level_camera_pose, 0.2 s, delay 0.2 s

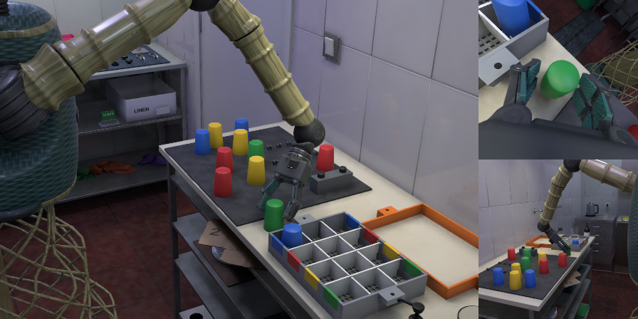R 106 791 1325, -40 74 -54, -84 -5 55, 68. Base. Camera 841, 0 44 90, 100 -1 0
R527698581460574446416495555068 B500500500

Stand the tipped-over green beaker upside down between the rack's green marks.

R526695581471586458410490542068
